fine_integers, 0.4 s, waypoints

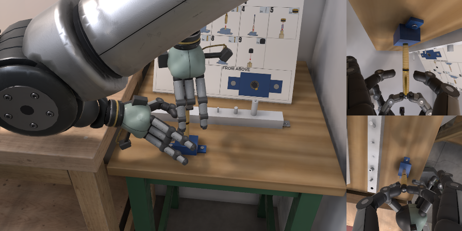R 341 -435 965, 2 0 -100, -100 -9 -2, 9, tips 0 -15 129, 23 78 145, 0 12 130, -23 77 145. L 336 -422 911, 16 -92 -37, 99 14 9, 35, tips 0 27 129, 23 -101 131, 0 -25 131, -23 -101 131. Base. Camera -276 -383 1405, 79 -3 -61, -6 -100 -4
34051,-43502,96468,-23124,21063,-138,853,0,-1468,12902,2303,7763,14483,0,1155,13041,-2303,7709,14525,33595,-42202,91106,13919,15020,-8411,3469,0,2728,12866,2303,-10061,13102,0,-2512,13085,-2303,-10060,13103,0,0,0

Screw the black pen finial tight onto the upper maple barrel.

34044,-43521,96437,-23123,21066,-133,0,0,-946,12675,2303,7726,14499,0,234,12544,-2303,7671,14542,33421,-41175,90840,12665,15837,-7505,3437,0,2722,12873,2303,-10358,12805,0,-2503,13094,-2303,-10273,12896,-27,3,-1
